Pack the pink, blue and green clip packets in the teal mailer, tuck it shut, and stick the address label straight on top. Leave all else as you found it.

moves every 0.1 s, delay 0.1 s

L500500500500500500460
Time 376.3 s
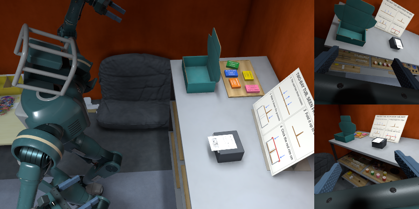C548 R442729364575512565566483427110e369788349 L459692565584551483494477403110e380731585

L507504502500500501460
L519511505501499501460
L531519509502499502460
L538524512503499502460
L541527512503498502460
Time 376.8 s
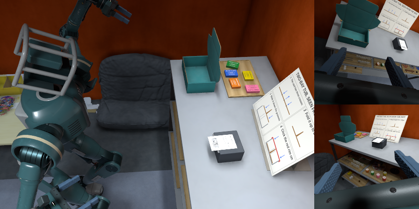C548 R442729364575512565566483427110e369788349 L469698568583553485496479402076e382731586

L542528512503498502500
L542528513503498502500
L542529513503498501500
L541530513503499501500
L541530513503499501500
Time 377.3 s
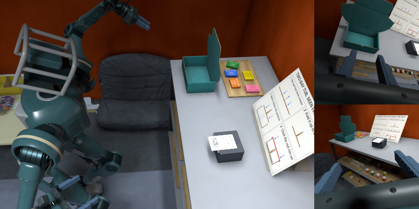C548 R442729364575512565566483427110e369788349 L494716576582557491499485401041e390729588

L541531513503498501500
L540532513503498501500e522500504
L539532513503498500500
L540532512503498500500
L539533512503498500500
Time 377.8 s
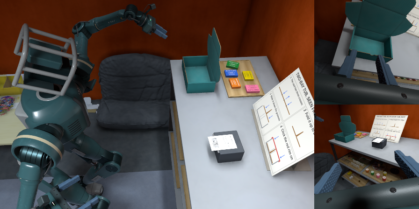C548 R442729364575512565566483427110e369788349 L513732582581559496502490401041e399729590

L539534512503498500500
L538534512503498500500
L538534512504498500500
L537534512504498500500
L536534511503498500500
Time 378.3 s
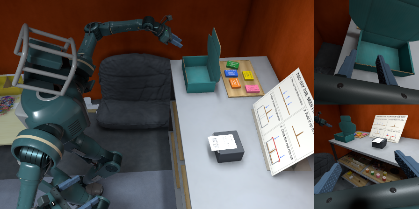C548 R442729364575512565566483427110e369788349 L536752589580559502505497400041e418730590

L530529509502498499500
L521520507502499499500
L512511504
hold
L501500500500499500500
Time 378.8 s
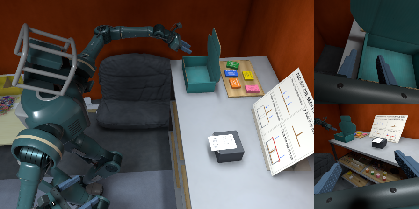C548 R442729364575512565566483427110e369788349 L546762591581559505506500400041e427732588

hold
hold
L500502501
L502512502
L505523504500501500500
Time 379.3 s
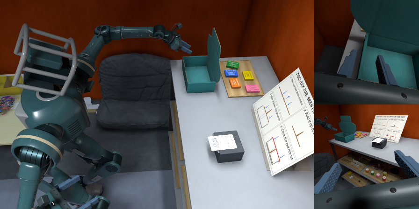C548 R442729364575512565566483427110e369788349 L546763592581559505507500400041e427733588

L507527503
L506525502
L505520500
L503516500
L502509500
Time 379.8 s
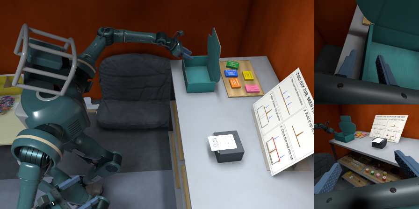C548 R442729364575512565566483427110e369788349 L549776593581559505506500400041e430735587

hold
hold
L500499500500500500468
hold
hold
hold
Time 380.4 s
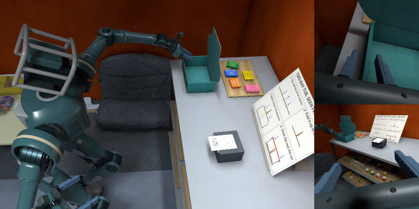C548 R442729364575512565566483427110e369788349 L549777593581559505506500400026e431735587

hold
hold
L500500500500500500497
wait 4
L500500487
L500500474
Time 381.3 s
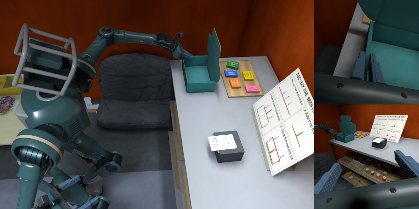C548 R442729364575512565566483427110e369788349 L549777593581559505506500400009e431735587

L500499467
L500499465
L500500464500500500500
L500500464500499500500
L500500464
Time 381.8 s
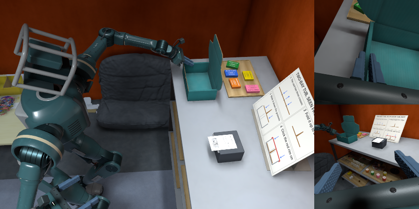C548 R442729364575512565566483427110e369788349 L549777574581559505506500400009e433736586

L500500463
L500500464
L500500464500500500500e514501495
L500500464
L500499464
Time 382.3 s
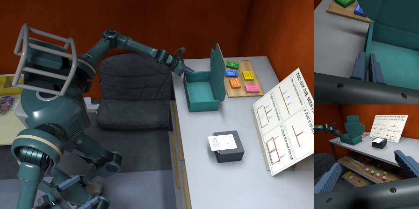C548 R442729364575512565566483427110e369788349 L549777554581559506507500400009e439737583

L500500471
L500500479
L500500488
L500500496500500500517
hold
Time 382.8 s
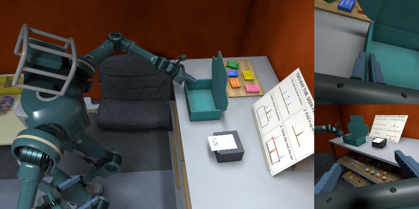C548 R442729364575512565566483427110e369788349 L549777542581559505507500400009e443739581

hold
hold
hold
hold
R500498500 L500498500
R500493500e500493500 L500493500e500492500
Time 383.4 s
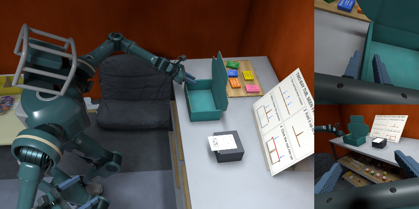C548 R442729364575512565566483427110e369788348 L549777542581559505507500400026e443739581

R500485500e500485501 L500485500e500483500
R500478500e500478499 L500478500e500479500
R500474500e501476496 L500474500e500478500
R500475500e501477496 L500475500e500479500
R500479500e500480499 L500479500e500480500
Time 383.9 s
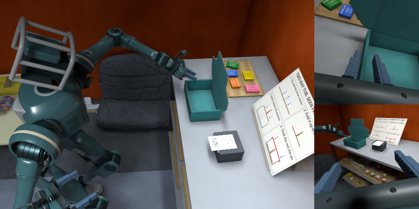C548 R442719364575512565566483427110e370777347 L549766542581559505507500400026e443728581

R500482500e500481501 L500482500e500481500
R500482500e500481502 L500482500e500481500
R500480500e500480501 L500480500e500479500
R500480500e500480501 L500480500e500479500
R500484500e499483504 L500484500e500480500
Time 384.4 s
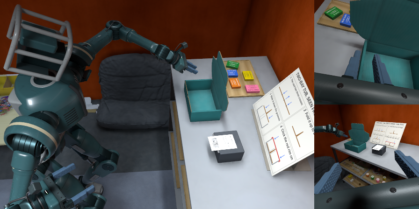C548 R442709364575512565566483427110e370768347 L549756542581559505507500400026e443719581

R500491500e498489505 L500491500e500486500
R500498500
L500501500
hold
hold
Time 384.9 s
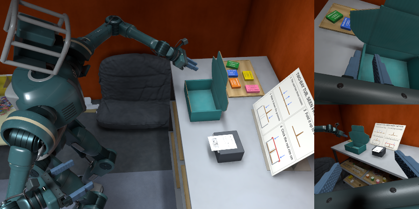C548 R442705364575512565566483427110e369763349 L549752542581559505507500400026e443714581

L501498501500501500500
L506493503501505503500
L511486506502510506540
L512483508501514507540
L509482511501516506540
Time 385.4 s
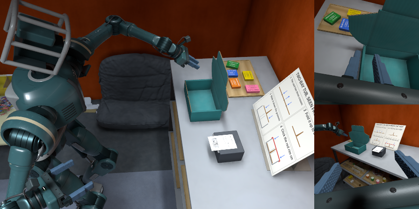C548 R442704364575512565566483427110e369763349 L553748544577564498496502400034e445712581

L505483513501518505540
L502483515500518504540
L499484516500518504535
L496486517501518503500
L492487518501518502500
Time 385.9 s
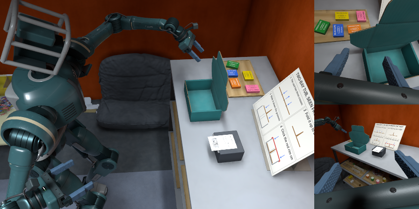C548 R442704364575512565566483427110e369763349 L554739552567570475465501406079e445710581

L489488519500518501500
L487490519500518501500
L485491519500518501500
L482492520499518501500
L478493521499518501500
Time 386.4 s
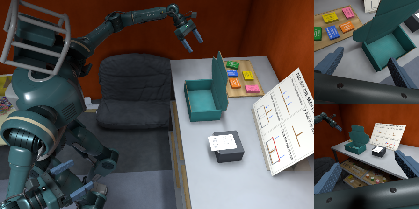C548 R442704364575512565566483427110e369763349 L548733563553572455436499423092e446709580

L474494521499517500500
L471495521500516499500
L474496517501512498500
L481497512501508498500
L490499506
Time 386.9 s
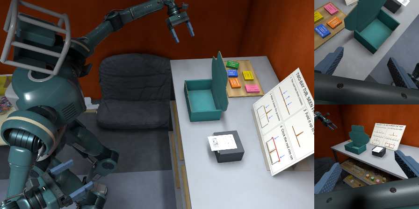C548 R442704364575512565566483427110e369763349 L534730573540571442418500443092e443708582

hold
L500500499500500500500
hold
hold
B501503497
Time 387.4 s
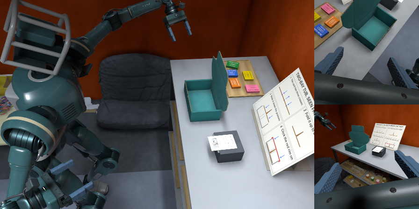C548 R442704364575512565566483427110e369763349 L532729574539571441416500445092e442708582

B502508493
L501501501 B504513488
B506518483
B508523479
B510528475
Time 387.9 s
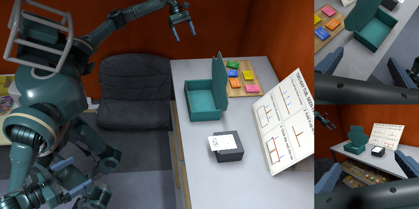C548 R441704367577512562564483425110e368763354 L539729574537571440415500448092e449708585

B511531472
B511533470
B511534468
B512535467
B512535468
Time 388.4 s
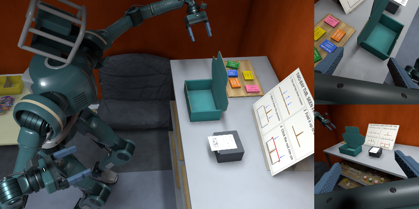C548 R440704378584512553554483418110e366763376 L562729572529571436409500459092e477708594

B512534469
B511532470
B510529472
B509526476
B508522480
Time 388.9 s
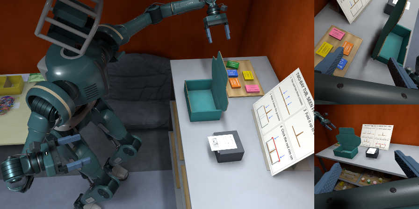C548 R440704389590512543544483412110e366763395 L583730567522571433405500469092e501708599

B506518484
B504513488
B502507493
hold
hold
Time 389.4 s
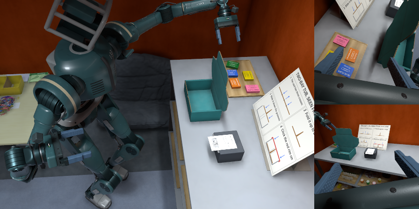C548 R441704393592512538540483410110e367763401 L592730565519571432403500474092e509708600

B501501499
B501503497
B501504496
B501505496
B502506495
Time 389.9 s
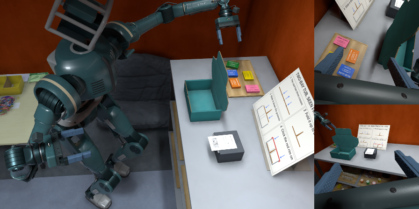C548 R440704393592512538539483410110e367763402 L593730564518571432403500475092e510708600

B502507494
B502507494
B503508493
B503508492
B503509492
